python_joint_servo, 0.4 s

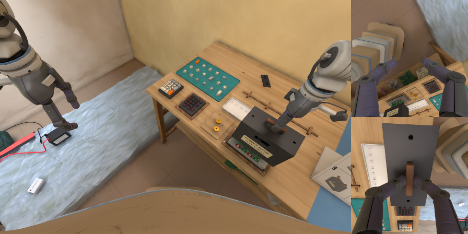R joints 123 48 -128 123 -67 12 25, 325 -326 225, -2 1 -100, -71 70 2, 7, tips 0 -12 145, 0 12 146. L joints 138 39 -118 131 -69 29 13, 299 261 324, 0 0 -100, 97 26 0, 47, tips 0 32 146, 0 -32 147. Torso joints 587. Base. Head 0 57. Camera 87 -1 643, 54 0 -84, 0 -100 0
right.servo_j([2.143, 0.833, -2.241, 2.144, -1.175, 0.204, 0.431])
right.gripper.move(0.007)
right.move_thumb(0.000, -0.012, 0.145)
right.move_index(0.000, 0.012, 0.146)
left.servo_j([2.400, 0.684, -2.063, 2.287, -1.208, 0.502, 0.233])
left.gripper.move(0.047)
left.move_thumb(0.000, 0.032, 0.146)
left.move_index(0.000, -0.032, 0.147)
torso.move(0.587)
base.move(0.000, 0.000, 0.000)
head.move(0.002, 1.000)

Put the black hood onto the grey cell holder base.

right.servo_j([1.983, 0.848, -2.202, 2.114, -1.159, 0.079, 0.406])
right.gripper.move(0.000)
right.move_thumb(0.000, 0.013, 0.132)
right.move_index(0.000, -0.025, 0.122)
left.servo_j([2.399, 0.684, -2.063, 2.289, -1.207, 0.500, 0.234])
